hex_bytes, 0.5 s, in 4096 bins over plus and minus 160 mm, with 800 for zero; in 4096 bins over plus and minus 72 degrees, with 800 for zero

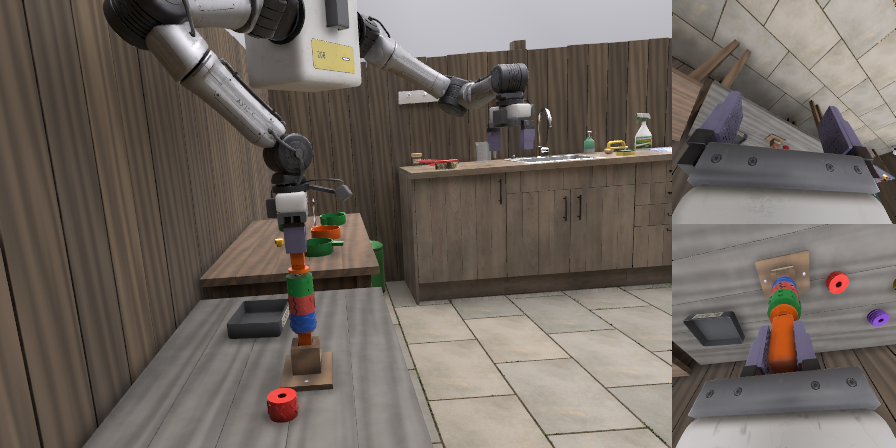R -91 201 921, 1 100 0, 2 0 -100, 25. L 459 62 1318, -1 100 -3, 51 -3 -86, 94. Base. Camera 1188, -1 18 98, 100 7 0

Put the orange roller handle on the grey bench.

7F980B7FF8078086B7843800800800800800800000800800800
